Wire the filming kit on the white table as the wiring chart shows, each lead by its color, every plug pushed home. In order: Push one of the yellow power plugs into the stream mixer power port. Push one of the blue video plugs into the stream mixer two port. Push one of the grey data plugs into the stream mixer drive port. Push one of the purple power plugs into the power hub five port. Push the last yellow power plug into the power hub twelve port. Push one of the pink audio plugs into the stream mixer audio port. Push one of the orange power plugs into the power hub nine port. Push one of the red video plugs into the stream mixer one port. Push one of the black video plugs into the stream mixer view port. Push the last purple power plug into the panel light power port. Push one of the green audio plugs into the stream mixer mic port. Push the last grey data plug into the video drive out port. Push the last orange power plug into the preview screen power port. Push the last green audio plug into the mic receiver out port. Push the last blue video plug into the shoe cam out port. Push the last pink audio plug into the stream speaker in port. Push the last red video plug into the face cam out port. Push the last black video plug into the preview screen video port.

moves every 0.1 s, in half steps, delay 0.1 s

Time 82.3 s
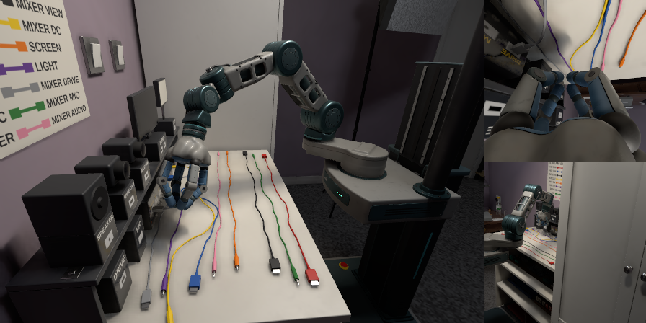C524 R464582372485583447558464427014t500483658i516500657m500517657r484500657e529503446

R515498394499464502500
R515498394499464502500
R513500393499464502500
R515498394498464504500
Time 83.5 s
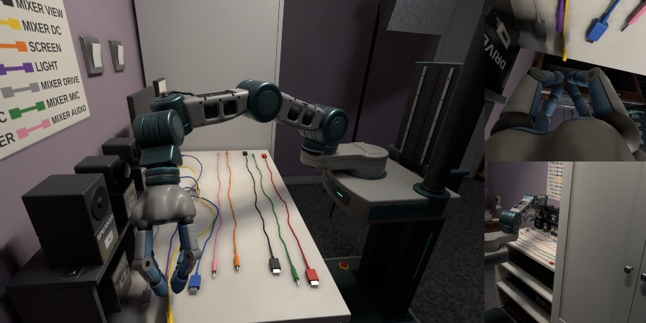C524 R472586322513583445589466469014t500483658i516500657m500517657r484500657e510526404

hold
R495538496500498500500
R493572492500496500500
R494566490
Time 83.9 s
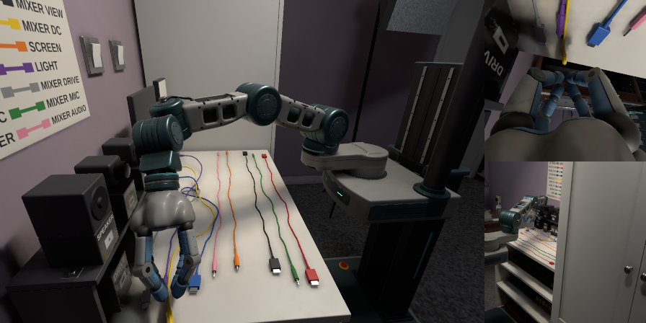C524 R471592322514583446589466470014t500483658i516500657m500517657r484500657e509528403

R497536496
R497520501
R498518499
R499512497
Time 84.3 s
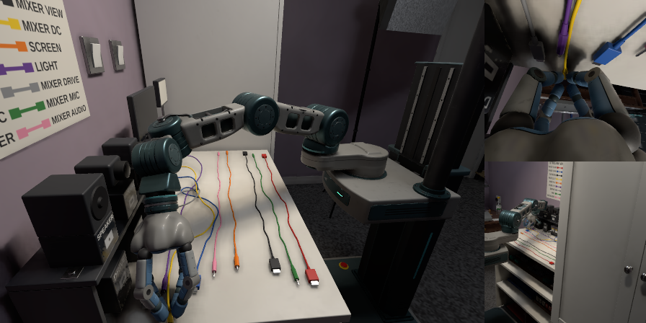C524 R471600321514583446589466471014t500483658i516500657m500517657r484500657e508534402

R500504500
hold
hold
Rt500506500i495500500m500495500r505500500
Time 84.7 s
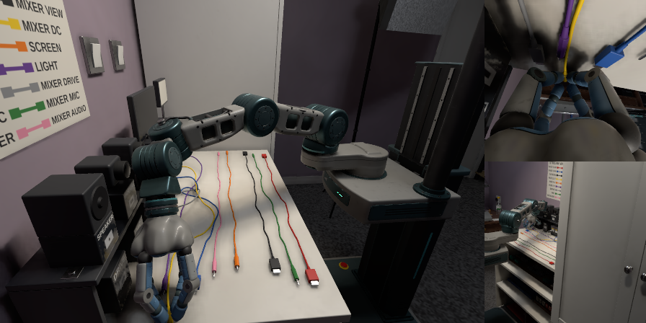C524 R471601320514583446589466471014t500483658i516500657m500517657r484500657e508534402

hold
Rt500506499i495500500m500495500r505500500
Rt500507499i494500499m500495500r505500500
Rt500507499i493500499m500495500r505500500
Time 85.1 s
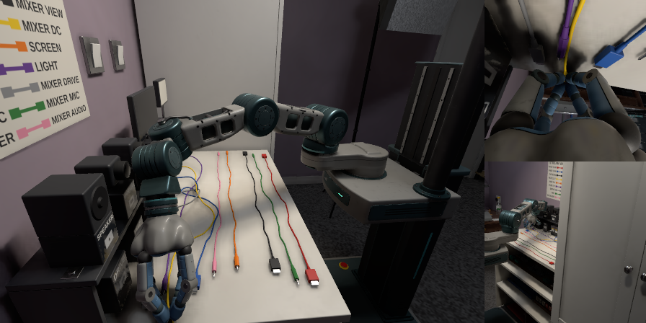C524 R470601321514583446589466471006t500487659i514500659m500512658r488500658e508534402

Rt500507499i492500499m500494500r506500500
Rt500509495i487500493m500489494r511500494
Rt500523484i467500476m500469477r531500477
Rt500534472i453500456m500455457r545500457
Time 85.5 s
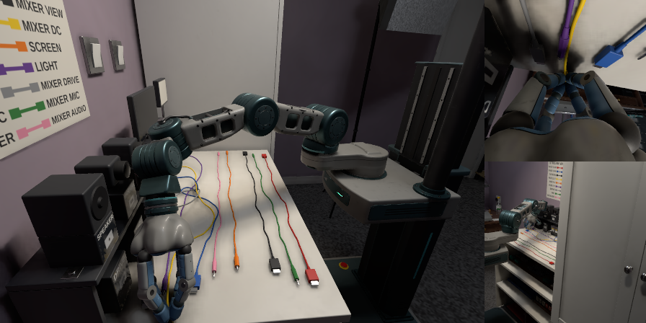C524 R470601321514583446589466471002t500489659i513500659m500510659r490500659e508534402

Rt500538468i450500449m500453451r547500451
Rt500533474i454500458m500459461r542500460
Rt500529480i460500467m500465470r536500469
Rt500524485i467500476m500472479r530500478
Rt500520488i472500481m500476484r525500483
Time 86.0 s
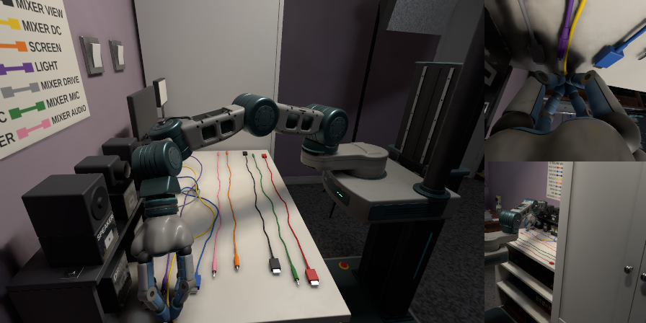C524 R470601321514583446589466471000t500489658i512500659m500508657r491500657e508534402

Rm500476483
hold
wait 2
R500498500
R500490500
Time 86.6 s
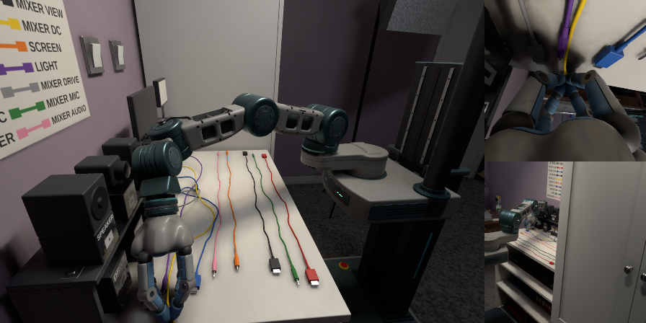C524 R471601321514583446589466471000t500489658i512500659m500508657r491500657e508534402

R502476501
R504460502
R504462502
R502478501
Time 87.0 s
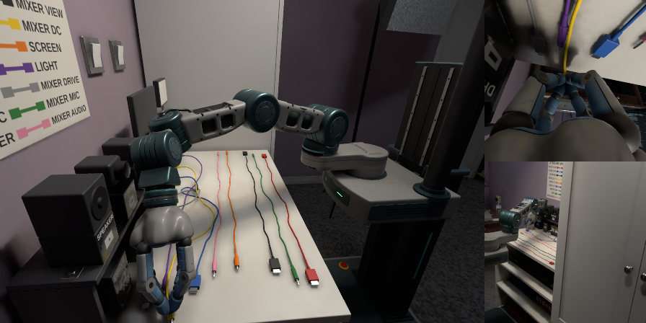C524 R471595321514583446589466471000t500489658i512500659m500508657r491500657e509532402

hold
hold
hold
R510478527498508499500e514450535
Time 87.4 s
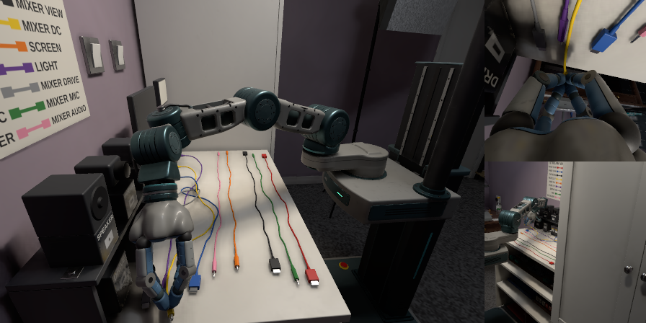C524 R471593321514583446589466471000t500489658i512500659m500508657r491500657e509531402

R522460557498516499500
R528460591500524500500t500522486i469500478m500473480r528500480
R527478601501528498500t500525483i464500473m500469475r533500475
R524490604501530498500t500522486i469500478m500473480r528500480
